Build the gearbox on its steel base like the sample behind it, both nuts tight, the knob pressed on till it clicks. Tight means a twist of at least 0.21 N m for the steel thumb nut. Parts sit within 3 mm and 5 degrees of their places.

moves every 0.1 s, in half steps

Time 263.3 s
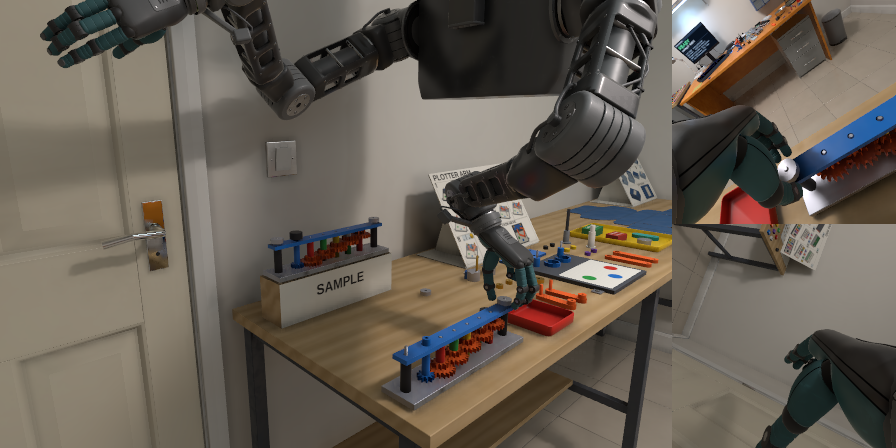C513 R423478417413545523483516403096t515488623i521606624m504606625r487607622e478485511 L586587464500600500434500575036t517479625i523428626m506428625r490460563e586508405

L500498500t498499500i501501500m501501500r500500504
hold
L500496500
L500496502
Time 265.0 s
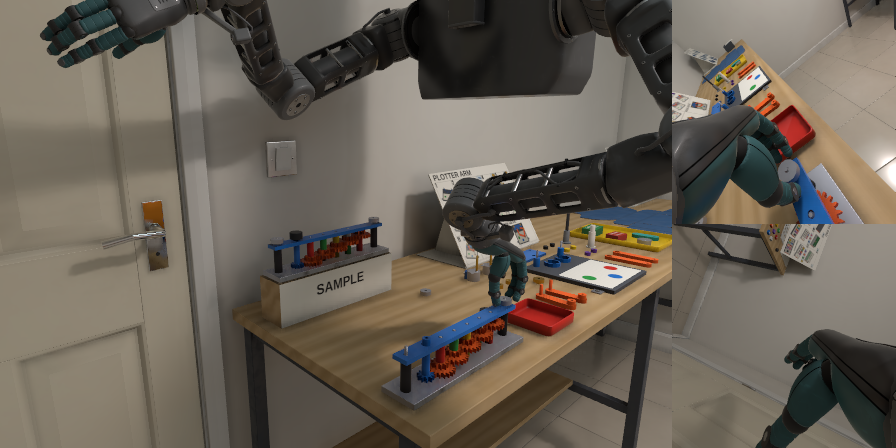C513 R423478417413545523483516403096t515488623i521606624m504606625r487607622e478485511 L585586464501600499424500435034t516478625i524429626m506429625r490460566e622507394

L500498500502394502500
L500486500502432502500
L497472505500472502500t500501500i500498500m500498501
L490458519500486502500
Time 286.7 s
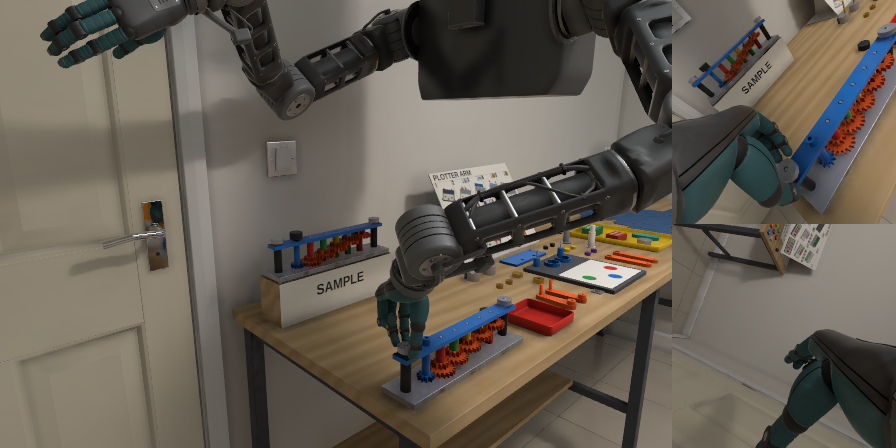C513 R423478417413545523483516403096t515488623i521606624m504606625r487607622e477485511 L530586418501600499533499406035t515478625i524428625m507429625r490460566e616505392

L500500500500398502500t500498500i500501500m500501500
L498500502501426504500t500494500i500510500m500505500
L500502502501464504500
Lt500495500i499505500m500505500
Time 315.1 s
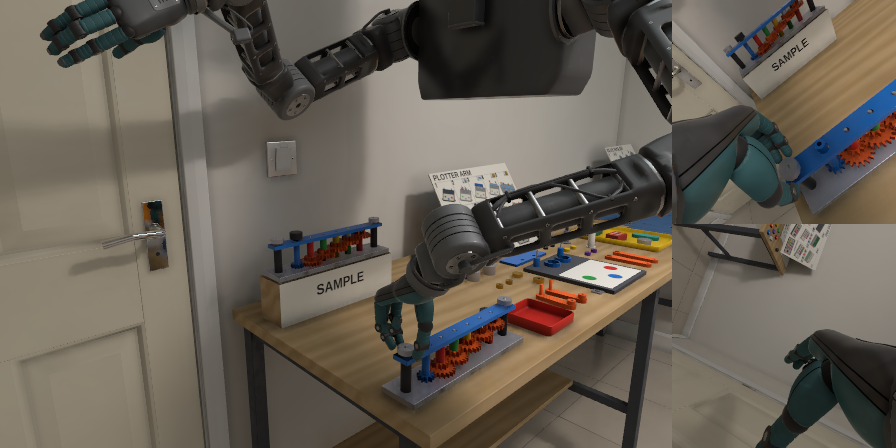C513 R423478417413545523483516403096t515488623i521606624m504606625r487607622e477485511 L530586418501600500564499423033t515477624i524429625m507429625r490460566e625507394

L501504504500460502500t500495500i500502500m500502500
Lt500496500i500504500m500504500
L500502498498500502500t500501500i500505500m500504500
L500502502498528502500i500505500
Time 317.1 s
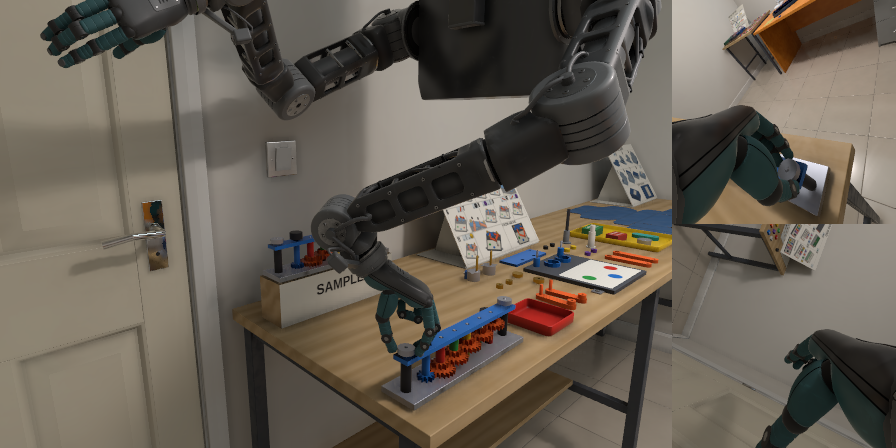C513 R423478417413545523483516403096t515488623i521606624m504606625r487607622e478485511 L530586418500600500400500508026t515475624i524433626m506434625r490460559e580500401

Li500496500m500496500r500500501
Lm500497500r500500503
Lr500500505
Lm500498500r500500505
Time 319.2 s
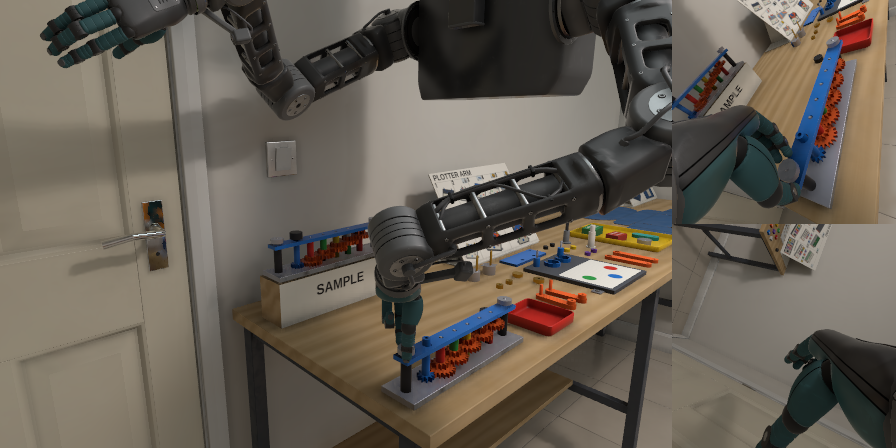C513 R423478417413545523483516403096t515488623i521606624m504606625r487607622e478485511 L530586418501600499498499400034t515478624i524429626m506429625r490460566e607506394

L502500500500394502500
L502500500500400502500
L500498500500436502500
L498498502
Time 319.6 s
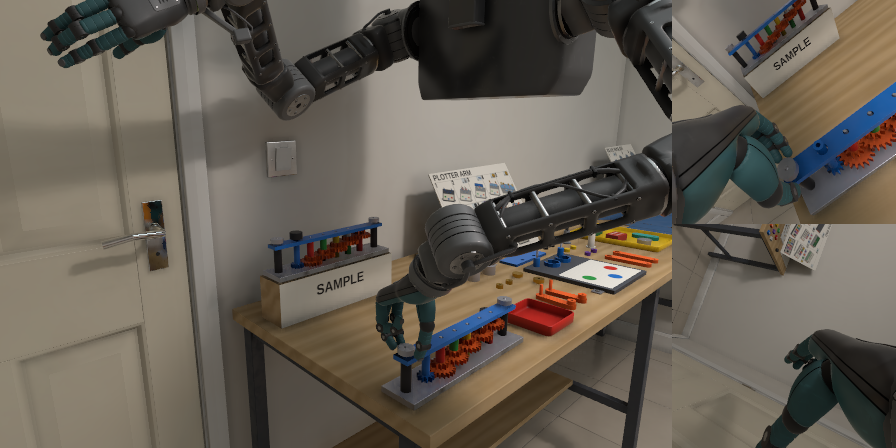C513 R423478417413545523483516403096t515488623i521606624m504606625r487607622e477485511 L530586418501600500560499420034t515478624i524429626m506429625r490460566e625507393

L497500503500496502500
hold
hold
L500500500500494500500
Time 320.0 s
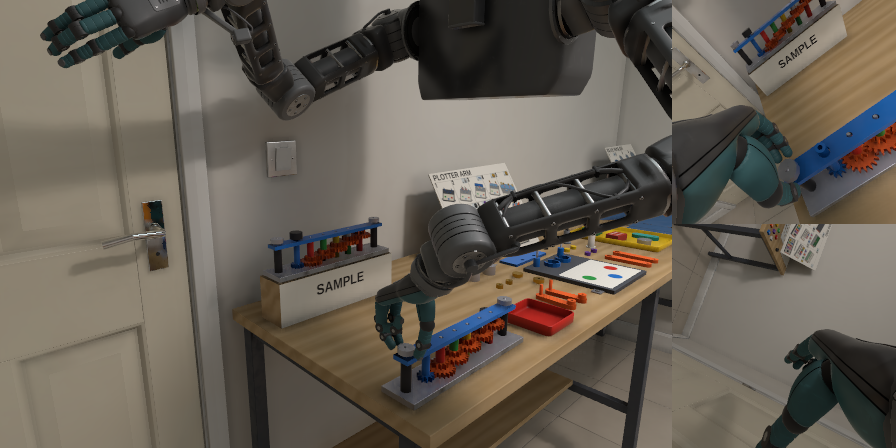C513 R423478417413545523483516403096t515488623i521606624m504606625r487607622e478485511 L530586418500600500561500421034t515478624i524429626m506429625r490460566e625507394

L500500502500484500500e509494496
L500502502500474500500
L500502500498470500500
L500502500500478500500
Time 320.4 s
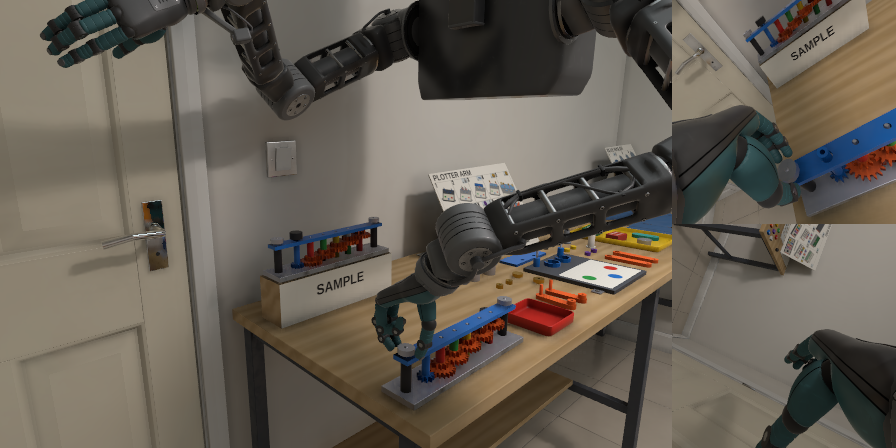C513 R423478417413545523483516403096t515488623i521606624m504606625r487607622e478485511 L530587418500600500573500432034t515478624i524429626m506429625r490460566e628506393

hold
hold
Lt500494500i500507500m500505500
Lt500488500i500512500m500511500
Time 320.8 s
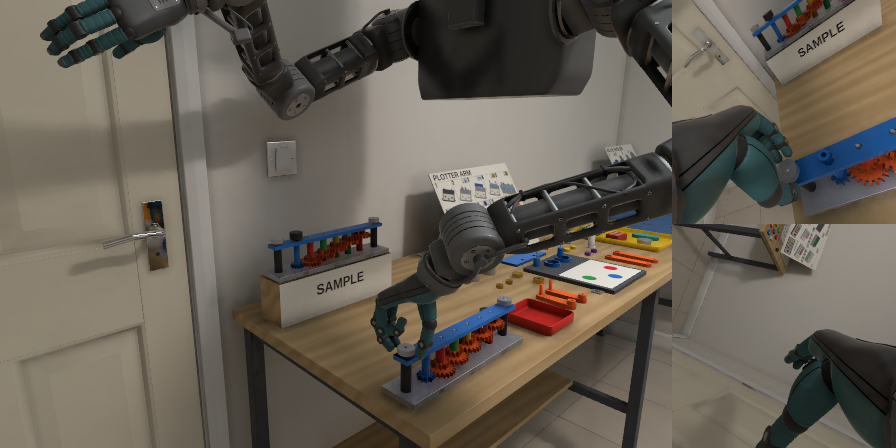C513 R423478417413545523483516403096t515488623i521606624m504606625r487607622e478485511 L530587419500600500576500435032t515477624i524430626m506429625r490460566e629506393

L500502500i500506499m500511500
Lt500501500i500502499m500505500
Lt501492497i499507498m500503498
Lt502475491i498515496m499509495r500500498
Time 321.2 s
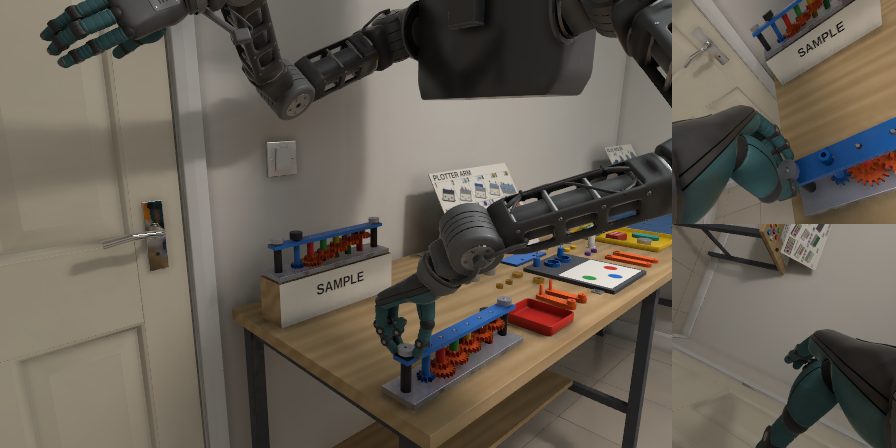C513 R423478417413545523483516403096t515488623i521606624m504606625r487607622e478485511 L529587419500600500576500435022t515473625i524436625m507436626r490460566e629506393

Lt504461483i497521493m499516492r500500497
Lt505459480i496522491m499518491
L500500500m499518491r500500497
Li495522491r500500497
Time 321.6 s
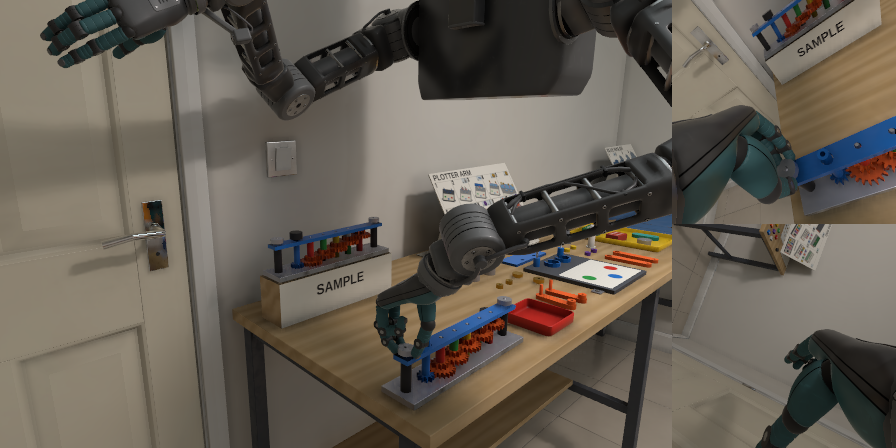C513 R423478417413545523483516403096t515488623i521606624m504606625r487607622e478485511 L530587419500600500576500435018t514470624i525438626m506437625r490460563e629506394

Lt506460481
Lm500519491r500499497
hold
Lt507462482i495521492m499518492r500499497
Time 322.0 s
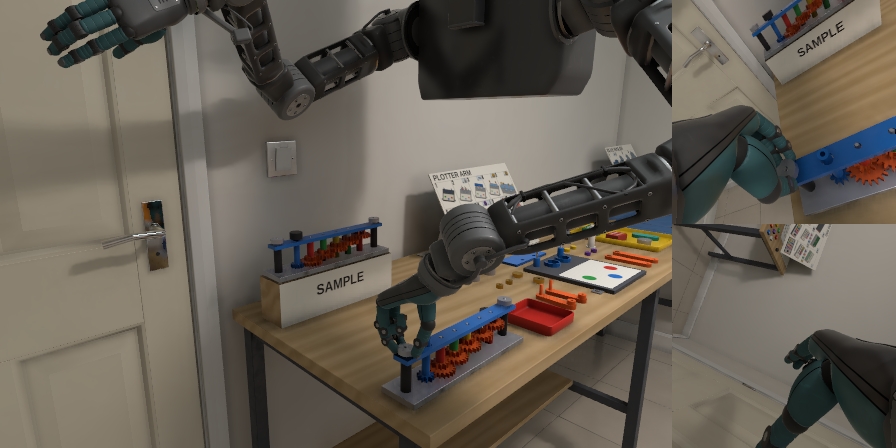C513 R423478417413545523483516403096t515488623i521606624m504606625r487607622e478485511 L530587419500600500576500435018t514470624i526438626m507437625r490459559e629506394

Lt506463483i495520492m498517492r500499497
Lt506464484i495519492
L498500500498506500500t506466485m500516493r500499499
L500500500498538500500i495519493r500499499
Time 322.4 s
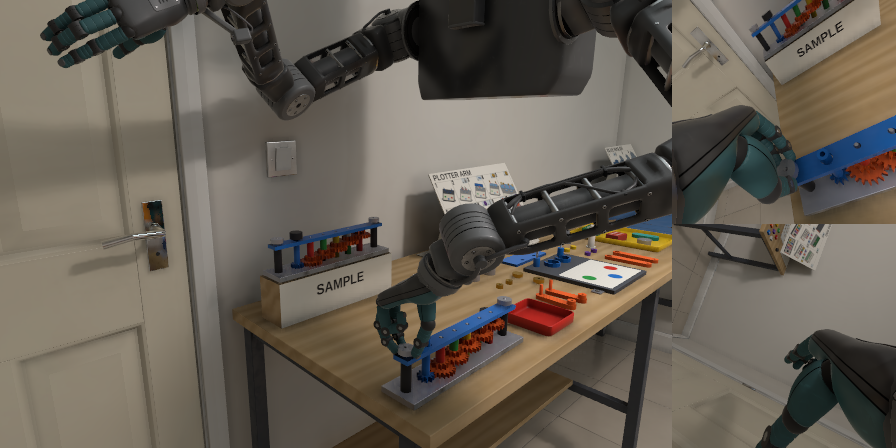C513 R423478417413545523483516403096t515488623i521606624m504606625r487607622e478485511 L530587419500600500575500434018t514471624i525438626m506437625r490458556e628506393

L500502500500574500500m500515493
L500500500500592500500
L500500502500594500500
L500500502500582498500t503467486i496520492
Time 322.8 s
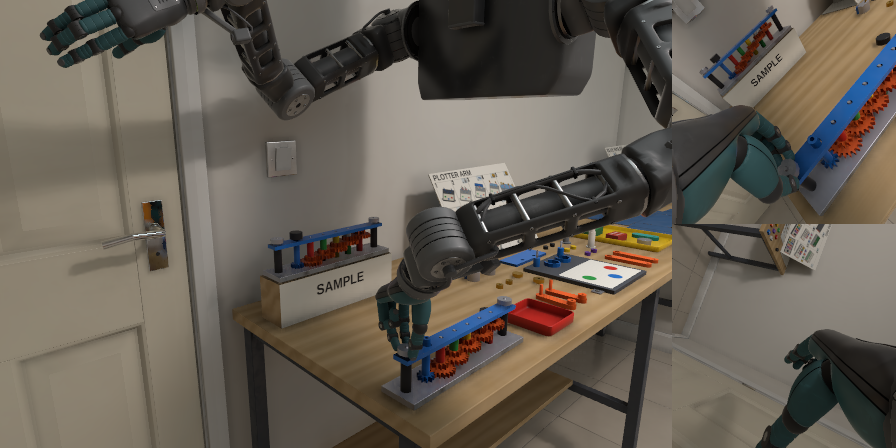C513 R423478417413544523483516403096t515488623i521606624m504606625r487607622e478485511 L530587418499600500526500403018t517471624i525437626m507437625r490457555e615507393

L502500502500568498500m499514494
L502500502500560500500
L502500502500558500500t502467486
L502500502500558498500
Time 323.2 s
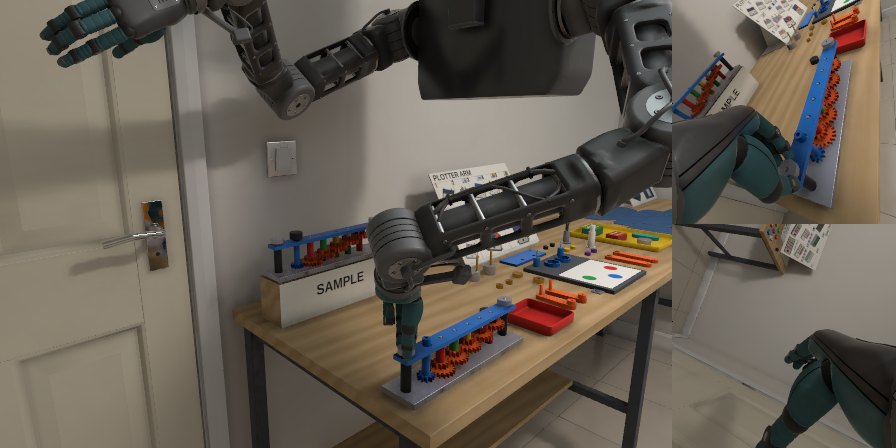C513 R423478417413544523483516403096t515488623i521606624m504606625r487607622e478485511 L530587418499600500480500402018t517471624i524438626m506438625r490457555e603506395

L502500502500558498500
L502500502500558500500e451488509
L502500502500558500500
L502500500500558500500
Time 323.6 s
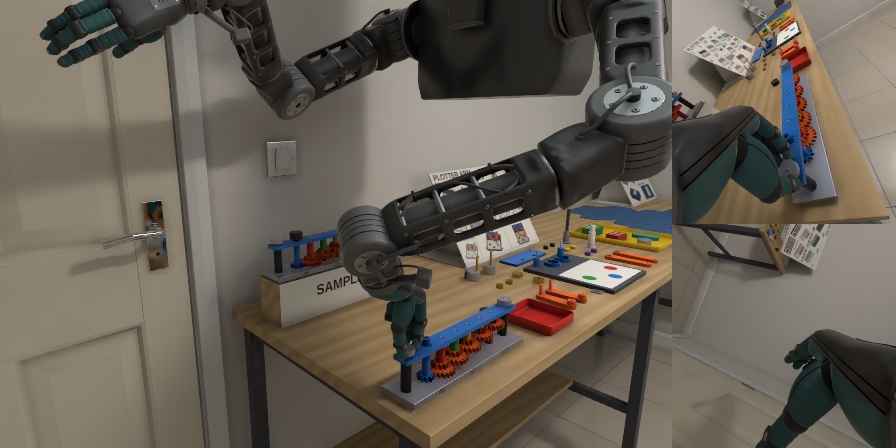C513 R423478417413544523483516403096t515488623i521606624m504606625r487607622e478485511 L530587418500600500442500419018t518471624i524438626m506438625r490457555e593504398

L502500500500554500500
L502498500498534500500t499467486m499512494
hold
hold
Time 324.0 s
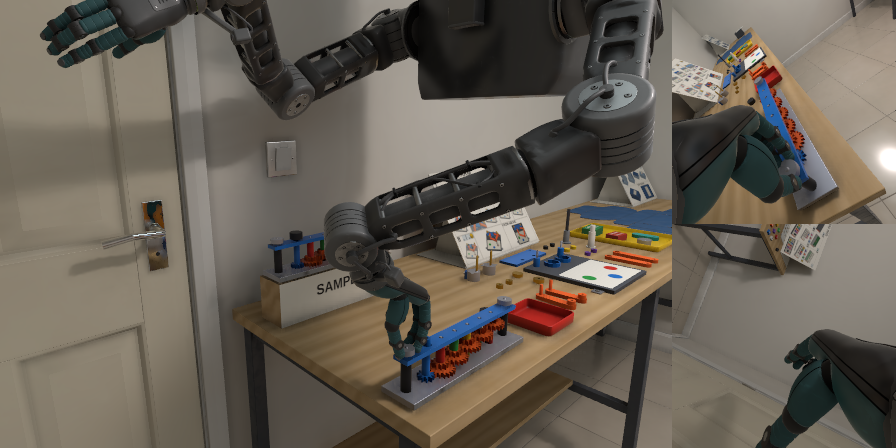C513 R423478417413545523483516403096t515488623i521606624m504606625r487607622e478485511 L530587418500600500423500436018t519471624i524437626m505439624r490457555e588503399

Lt497466486
Lt497473490i498515495m500509496
Lt499491498i499505499m500503499
L500498500500502500500t501501500i500499500m500499500
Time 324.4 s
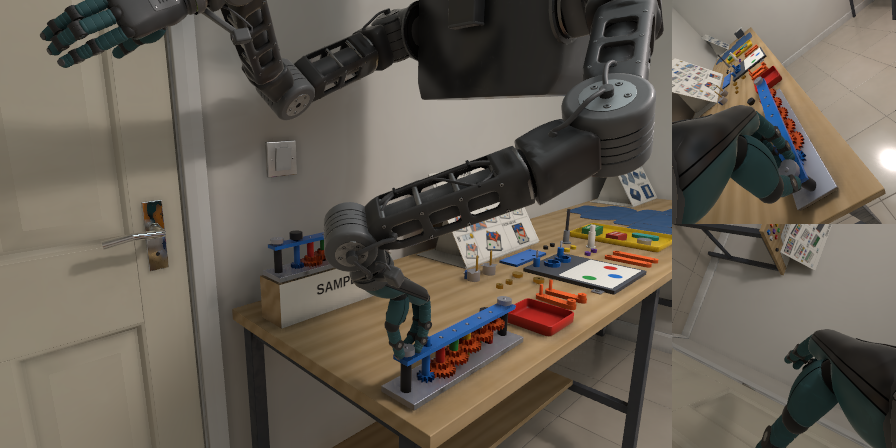C513 R423478417413545523483516403096t515488623i521606624m504606625r487607622e478485511 L530587418500600500423500436019t519472625i524437626m505439624r490457555e588503399

Lt501503500i500497500m500497500
L500500500500500500500t500504500i500495500m500495500
Lt497507499i499491499m501490500r500502504
Lt496505499i500493499r500501505
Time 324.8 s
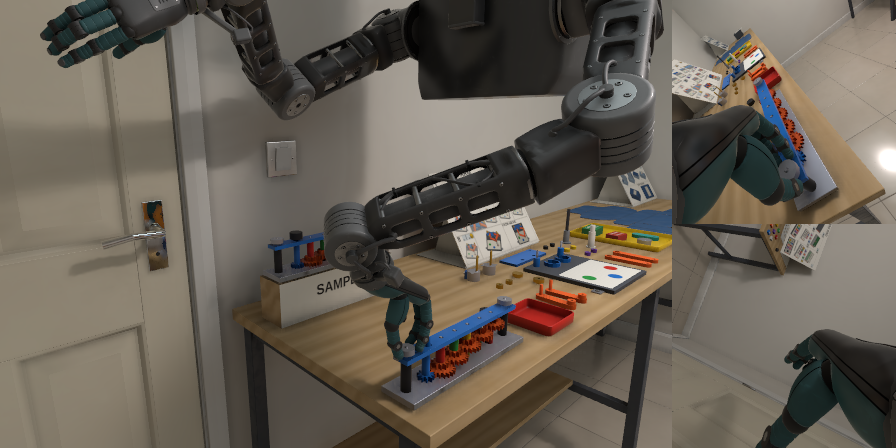C513 R423478417413545523483516403096t515488623i521606624m504606625r487607622e478485511 L530587418500600500423500436029t519477625i524432626m505433625r490458556e588503399

Lt497502500i500497500m501496501r500500507
Lt498499500r500501506
Li500501500r500501505
L500498500t499499500
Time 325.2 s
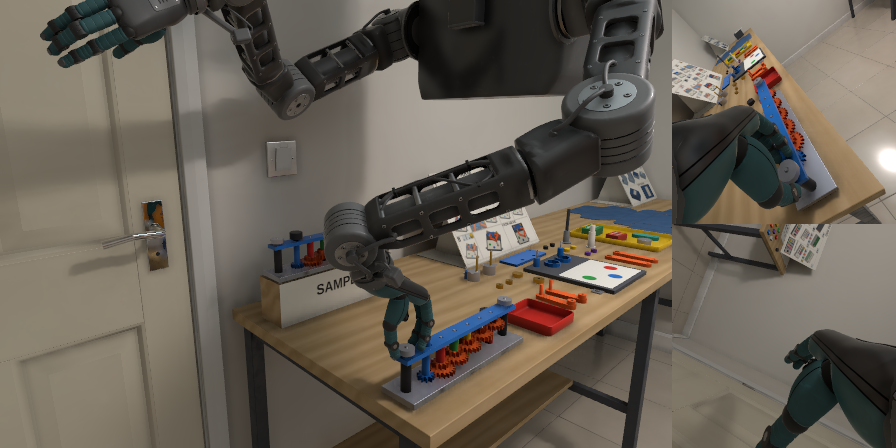C513 R423478417413545523483516403096t515488623i521606624m504606625r487607622e478485511 L530587418500600500423500436035t516478624i524428626m506429626r490459564e588503399

L500496500
L498494500
hold
Lr500501501
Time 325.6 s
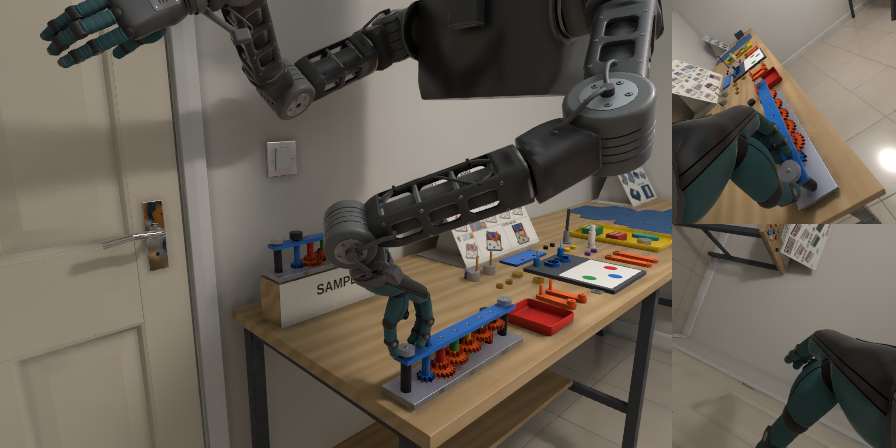C513 R423478417413545523483516403096t515488623i521606624m504606625r487607622e478485511 L530586418500600500423500436034t515478624i524429625m506429626r490459565e588503399

L500500502
hold
L500500500500496500500
L500500498500480500500
L500500498500462500500
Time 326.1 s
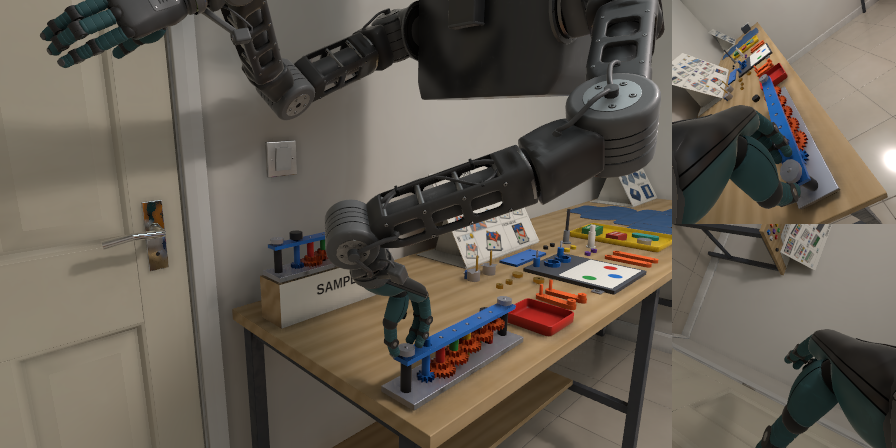C513 R423478417413545523483516403096t515488623i521606624m504606625r487607622e478485511 L529586418500600500429500429034t515478624i524429625m506429626r490460566e589503399

L502502498500456500500
L502504498500462500500
L500504500500476500500
hold
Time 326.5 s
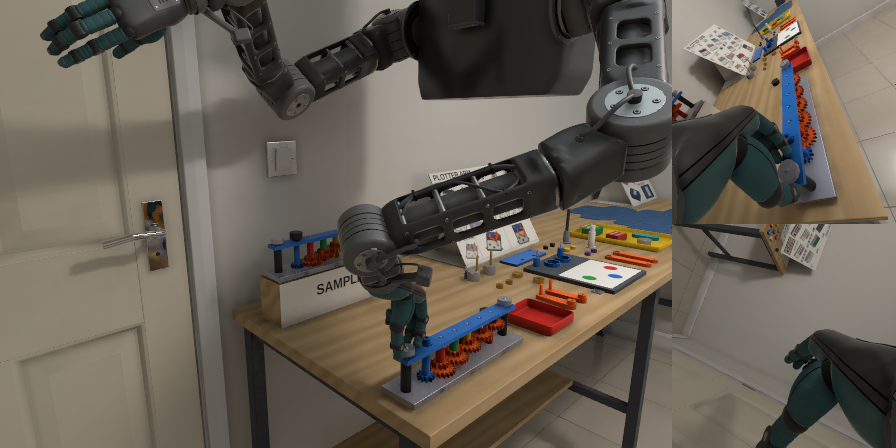C513 R423478417413545523483516403096t515488623i521606624m504606625r487607622e478485511 L530586418500600500447500415034t515478624i524429625m506429626r490460566e594505397

hold
Lt500494500i500506500m500507500
Lt500488500i500512500m500512500
L500502500m500508500
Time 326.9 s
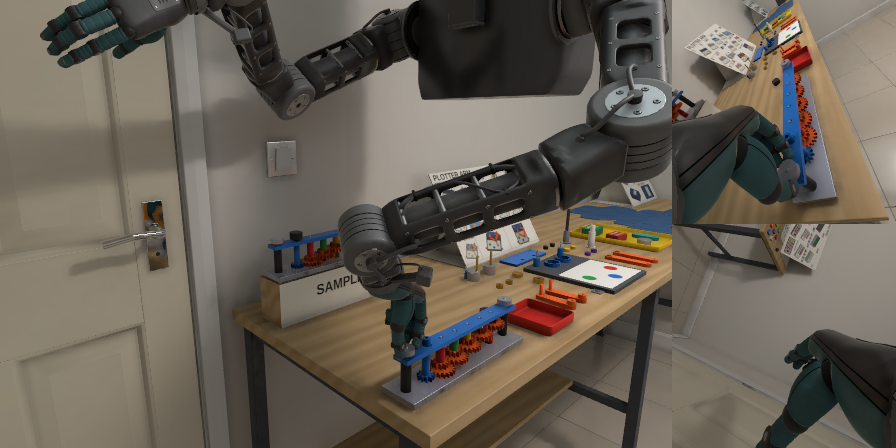C513 R423478417413545523483516403096t515488623i521606624m504606625r487607622e478485511 L530586418500600500447500415022t515473625i524435626m506436626r490460566e594505397

Lt500499500i500506500m500506500
Lt501486495i498508497m500507496r500500498
Lt503470488i497515494m500514492r500500497
Lt505459480i496520491m499519489
Lt506460481r500500497
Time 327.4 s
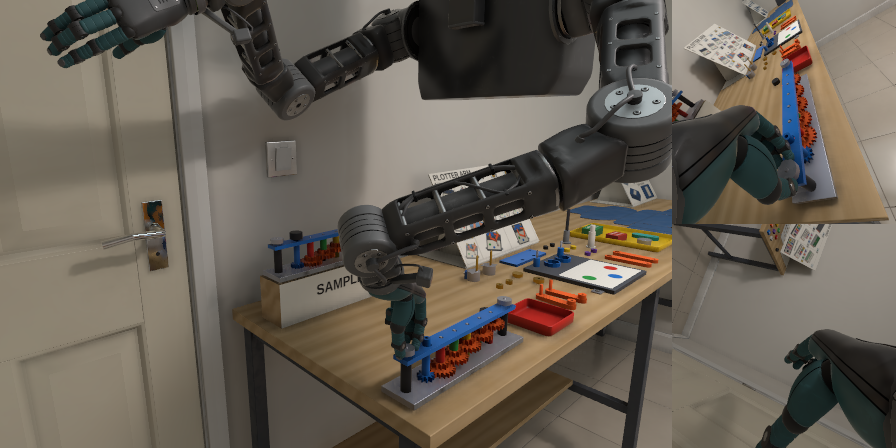C513 R423478417413545523483516403096t515488623i521606624m504606625r487607622e478485511 L530587418500600500447500415019t514471624i524437625m506438625r490460564e594505398

L500498500t506460481i497521492m499520491r500500497
hold
Lr500500497
hold
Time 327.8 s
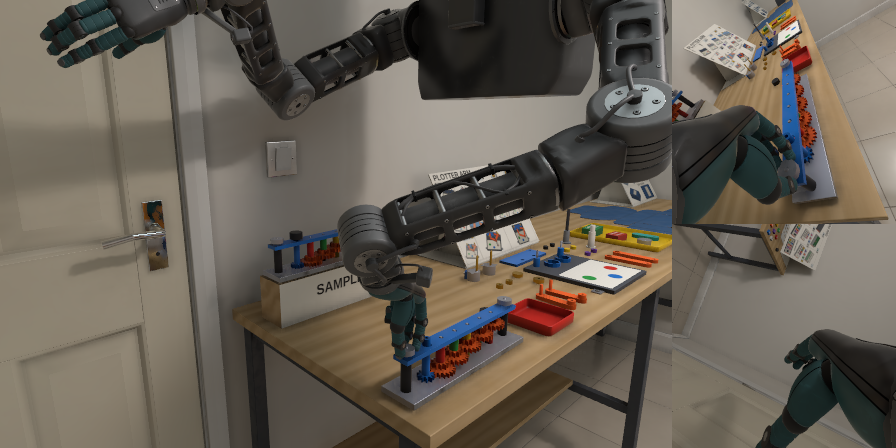C513 R423478417413545523483516403096t515488623i521606624m504606625r487607622e478485511 L530587418500600500447500415018t514471624i526438625m505438625r490460561e594505397

Lt506463482i495519492m500518490r500499497
Lt506464484i495518493m500518491
L500500500500504500500t506465485i495517493m501517492r500499498
L500500500500518500500i496518493r500499498
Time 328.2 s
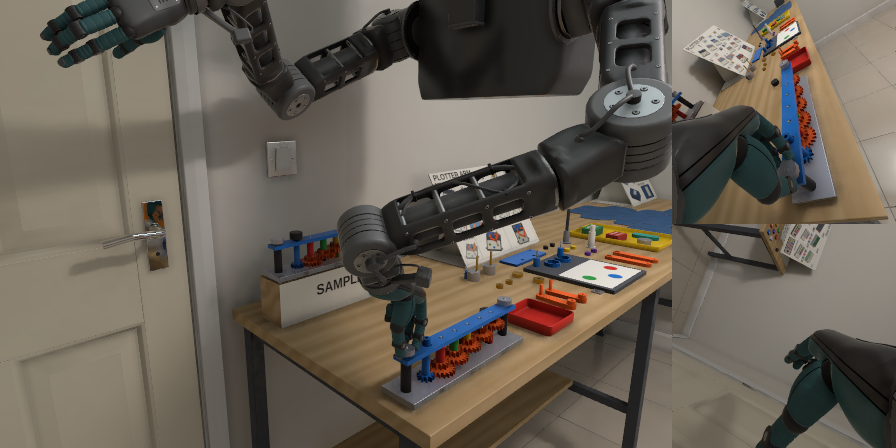C513 R423478417413545523483516403096t515488623i521606624m504606625r487607622e478485511 L530587418500600500445500417018t514471624i524437626m505438625r490459557e594505398

L500500500500536500500e472490504
L500500500500544500500t505466485m499516492r500499499
L502500498500546500500
L502500498500546500500t501467486i497518493r500499500
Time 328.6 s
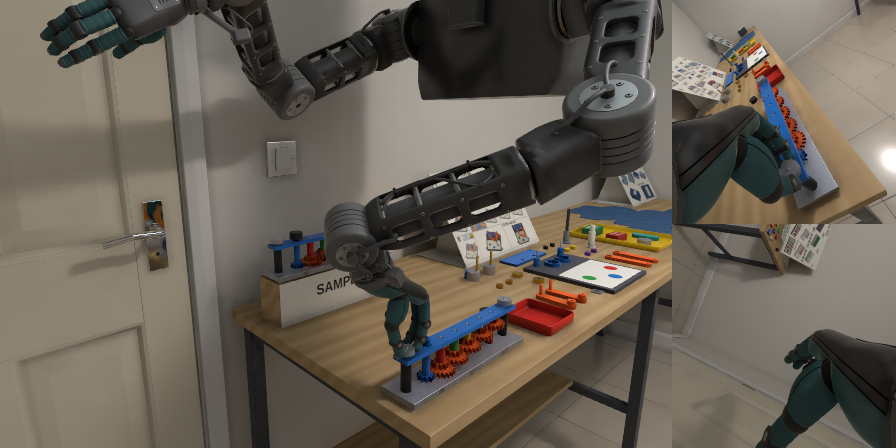C513 R423478417413545523483516403096t515488623i521606624m504606625r487607622e478485511 L529587418500600500422500438018t520471624i523437626m505440625r490458556e588503399

L502500498500546500500t499465484i497519492m500514493
L502500498498546500500t497464483i497521491m500514493
L502498498498542500500
L502498498500528500500t496462482i498523491m501515493
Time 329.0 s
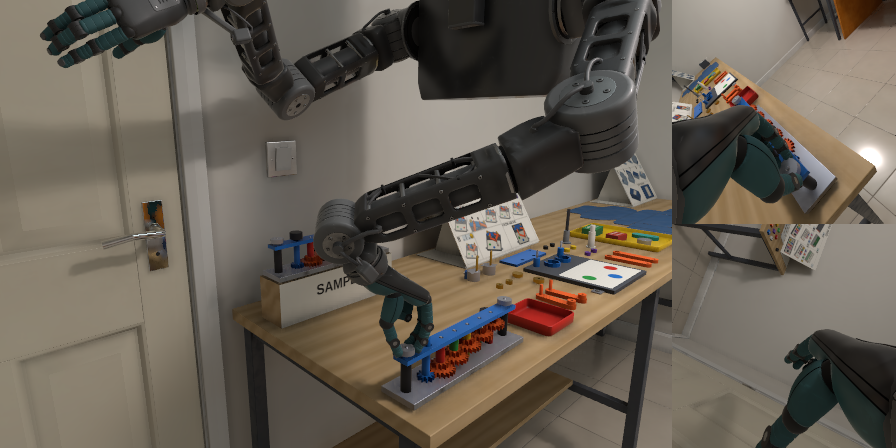C513 R423478417413545523483516403096t515488623i521606624m504606625r487607622e478485511 L529587418500600500407500464017t522470624i522436626m504441624r490457556e584502401

Lm501515492
Lt495462481
Lt494462481
Lt495471489i499518494m500511495
Lt498490497i500506498m501504498
Lt500501500i499499500m501499500
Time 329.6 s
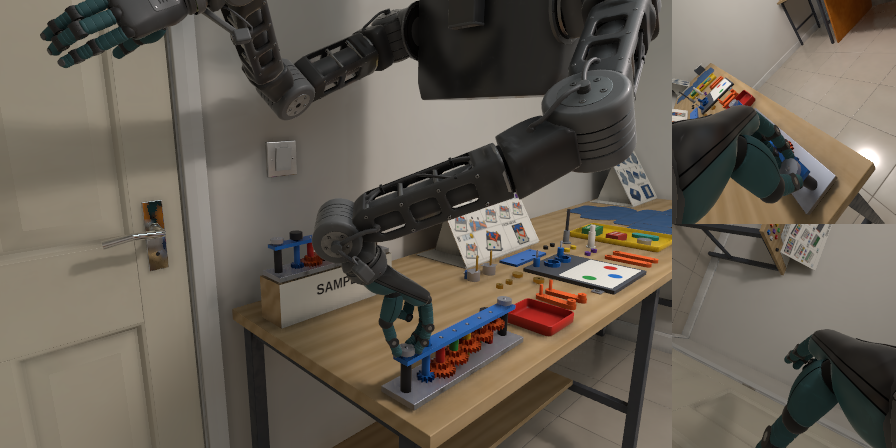C513 R423478417413545523483516403096t515488623i521606624m504606625r487607622e478485511 L529587419500600500406500466018t522471624i524436626m505440625r490457556e583502401

Lt500503500i499497500m500497500
Lt500505500i499495500m500495500
Lt496507500i500492500m500489500r500502504
Lt495505500i500495500m501489500r500503506
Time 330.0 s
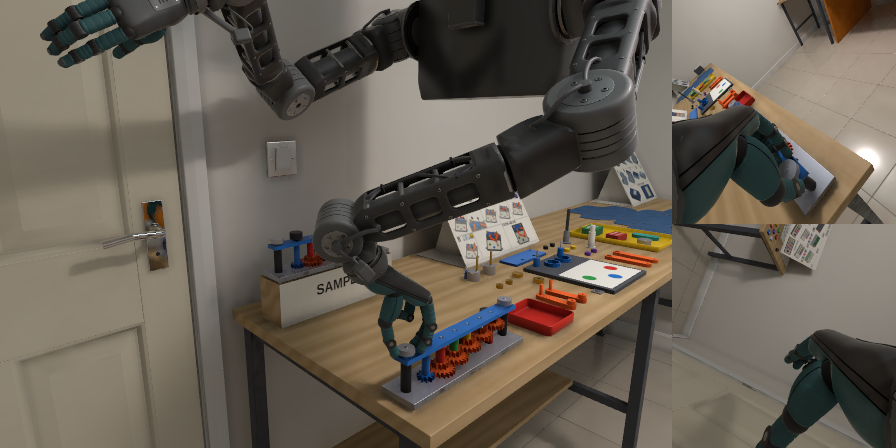C513 R423478417413545523483516403096t515488623i521606624m504606625r487607622e478485511 L530586418500600500406500466032t520477624i523429626m505431625r490459558e583502401

Lt495502500i501498500m501493500r500502507
Lt496500500m501499500r500500506
Lr500500504
L500498500i500501500m500502500
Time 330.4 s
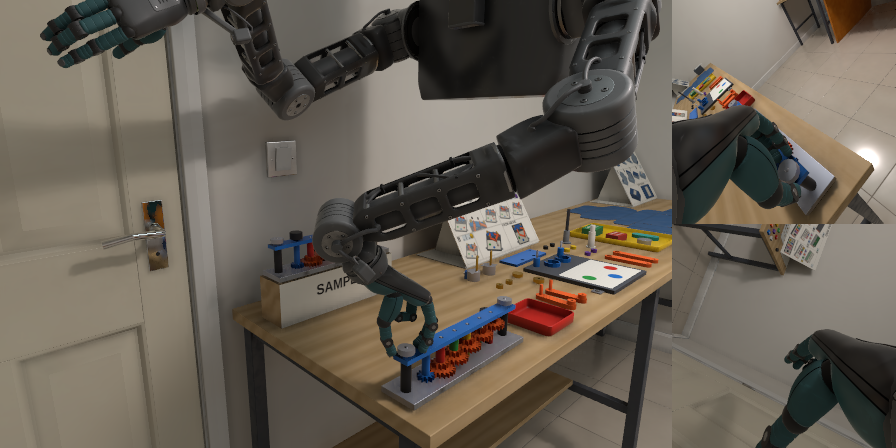C513 R423478417413545523483516403096t515488623i521606624m504606625r487607622e478485511 L530586418500600500406500466035t515478624i524428626m506428625r490460565e583502401

L500496502
L500496502
hold
L500498500
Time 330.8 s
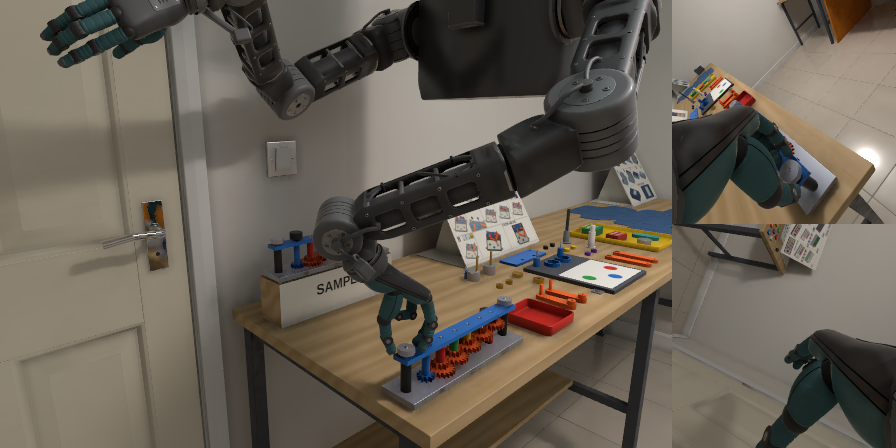C513 R423478417413545523483516403096t515488623i521606624m504606625r487607622e478485511 L530586418500600500406500466035t515478624i524429626m506429625r490460566e583502400

hold
hold
L500500500500456500500
L500502498500416498500e538510485
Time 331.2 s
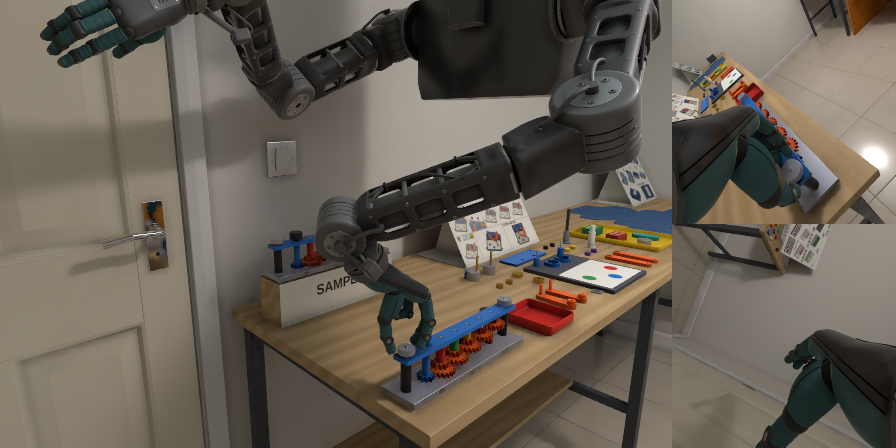C513 R423478417413545523483516403096t515488623i521606624m504606625r487607622e478485511 L529586418500600500415500448035t515478624i524429626m506429625r490460566e585502400

L501504496500418498500
L500504498500446500500
L498504500500474500500
hold
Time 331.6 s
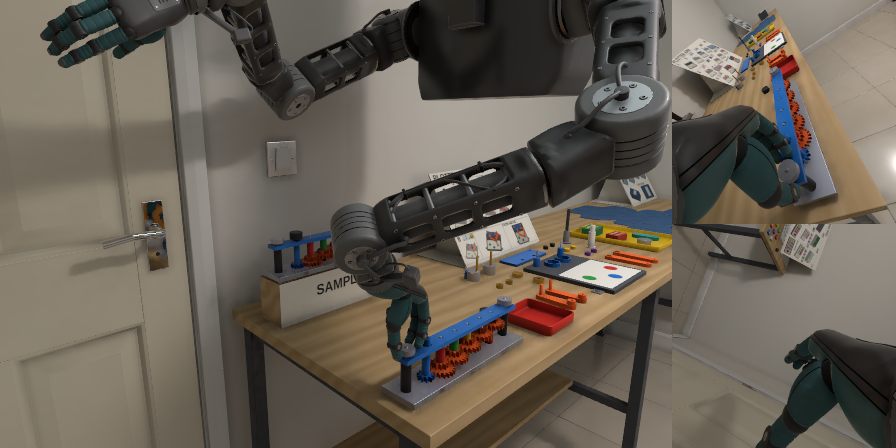C513 R423478417413545523483516403096t515488623i521606624m504606625r487607622e477485511 L530586418501600500437500422035t515478624i524429626m506429625r490460566e591504398

hold
Lt500495500i500507500m500506500
Lt500489500i500512500m500512500
Lt500489500i500509500
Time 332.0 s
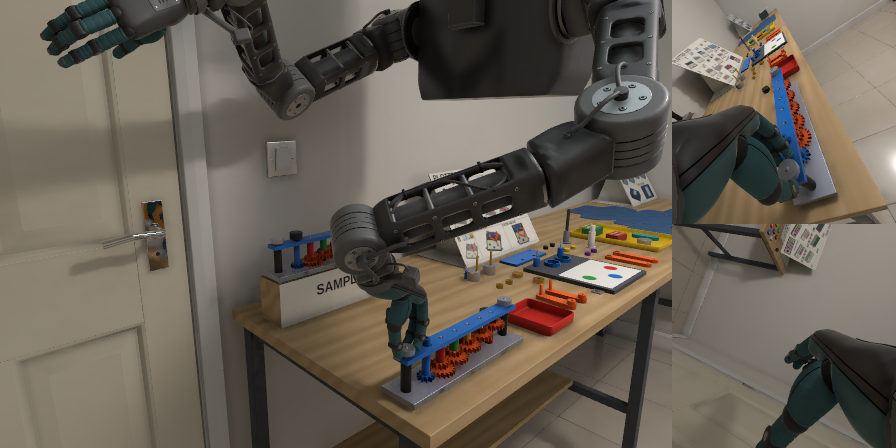C513 R423478417413545523483516403096t515488623i521606624m504606625r487607622e477485511 L530586418501600500437500423023t515473625i524435626m506436626r490460566e591504398

L500502500t500494500i500502499m500502500
Lt501486496i498509497m500505497r500500499
Lt503472489i497517494m499513493r500500497
Lt504467485i497520493m499517492
Lt504474489i498517494m500513494r500500497
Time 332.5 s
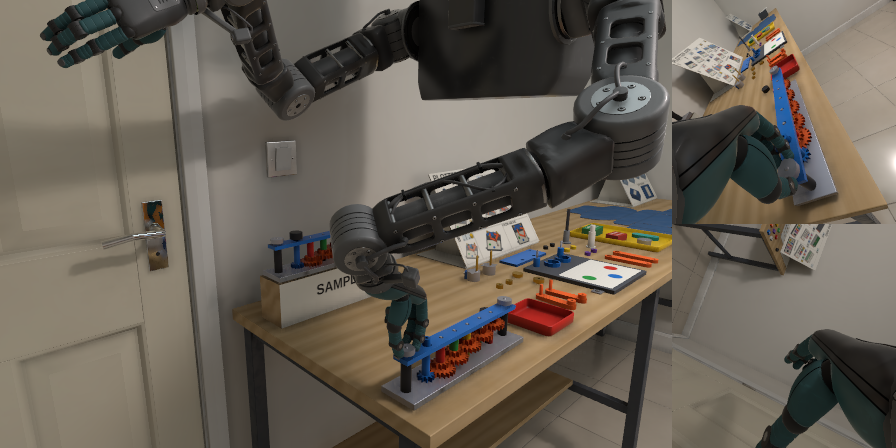C513 R423478417413545523483516403096t515488623i521606624m504606625r487607622e477485511 L529587418500600500437500423019t515470624i524436626m505438624r490460563e591504398

L502500500m500511495r500500497
hold
Lt504470487i496519493m500512494r500499497
Lt505466485i496520492m500514493r500499497
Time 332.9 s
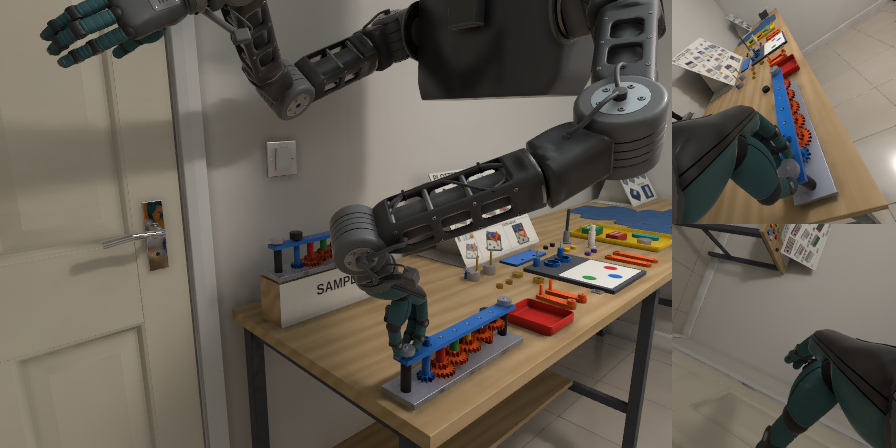C513 R423478417413545523483516403096t515488623i521606624m504606625r487607622e477485511 L529587418500600500437500423019t515471623i524436626m506438624r490459559e591504398

Lt505463483i496522491m500516493
Lr500499498
L502500500500502500500m500515493r500499498
L502500498500518502500t506463482
L502500498500536500500
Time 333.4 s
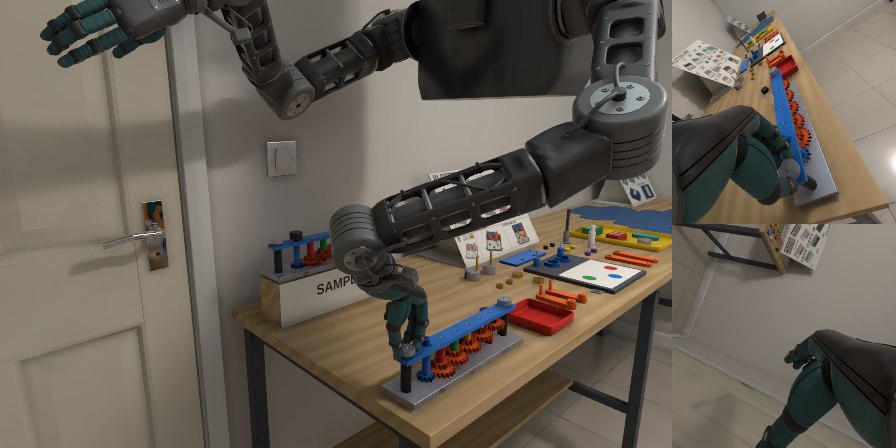C513 R423478417413545523483516403096t515488623i521606624m504606625r487607622e477485511 L529587418500600500433500426018t515471624i524436626m506439624r490458556e590504398

L502498498500546500500
L503498497500546500500
L503498495498546500500t501463482i497524490r500499500
L501498496498548500500
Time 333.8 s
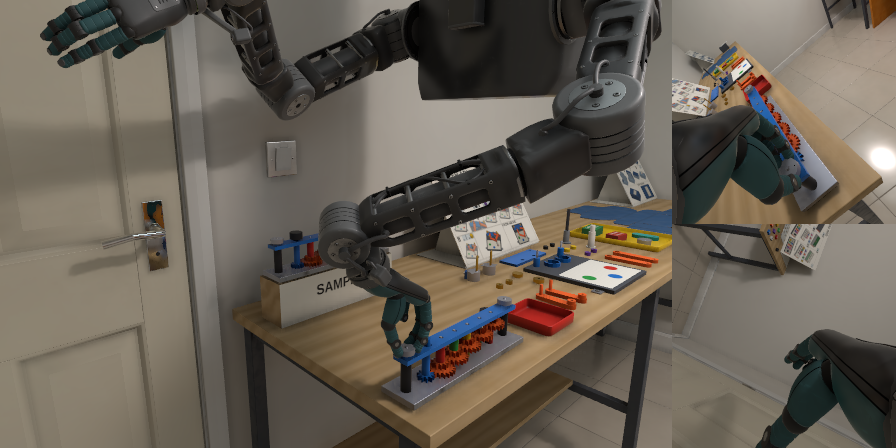C513 R423478417413545523483516403096t515488623i521606624m504606625r487607622e478485511 L529587418500600500413500450018t520470623i524436625m506439624r490458556e585503400

L501498496500548500500t498464483i496522491
L501498496500544500500
L501498496498528500500
L499498496498512500500e492490500
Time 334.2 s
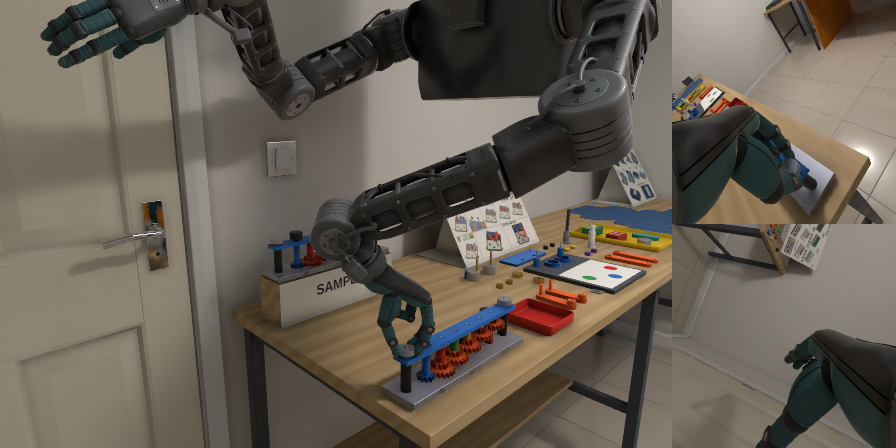C513 R423478417413545523483516403096t515488623i521606624m504606625r487607622e478485511 L530587418500600500403500476017t522470623i525437625m506440624r490457556e582502401

Lt495464482
L499498496500502500500
hold
Lt495472489i497517494m500510495
Lt498490497i499506498m500504498
Lt500501500i500499500m500499500
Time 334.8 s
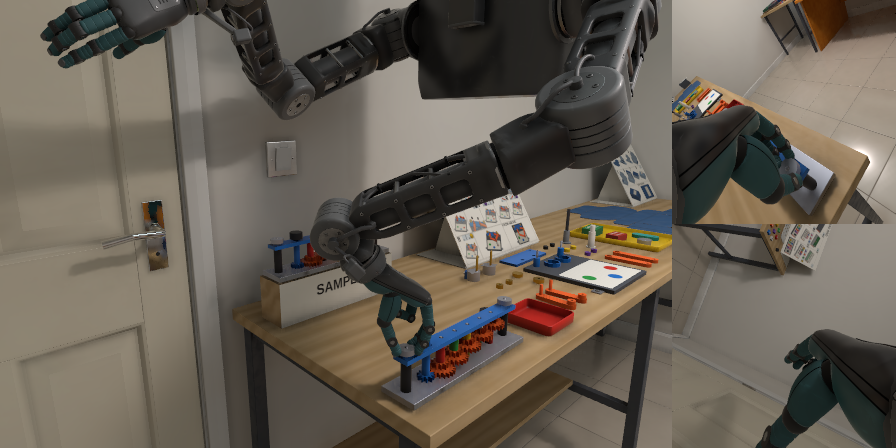C513 R423478417413545523483516403096t515488623i521606624m504606625r487607622e478485511 L530587418500600500403500477018t522470623i525436625m505439624r490457556e581501401

Lt500503500i500497500m500497500
Lt499505500i500495500m500495500
Lt496507500i499493499m501491500r500502504
Lt495505501i499495500m501491501r500503506
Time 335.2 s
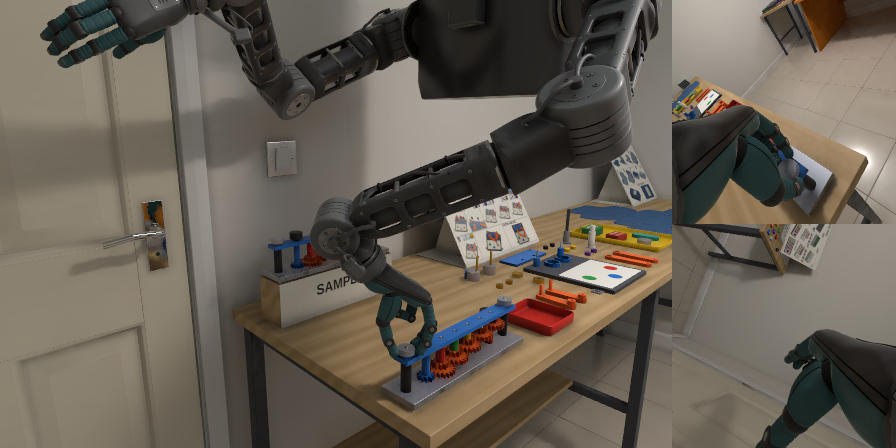C513 R423478417413545523483516403096t515488623i521606624m504606625r487607622e478485511 L529586418500600500403500478029t521475623i525431625m505433624r490458557e582501401

Lt495503501i499498500m501494501r500503507
Lm500499501r500501506
Lt498499500m500501500
L500498500
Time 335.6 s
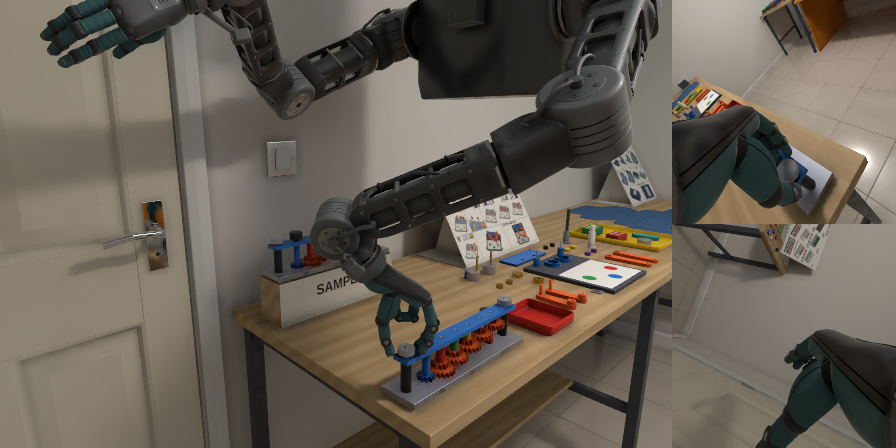C513 R423478417413545523483516403096t515488623i521606624m504606625r487607622e478485511 L529586418500600500402500478035t516478624i524428625m506428625r490460565e582501401

L500496502
L500494502r500500501
hold
hold
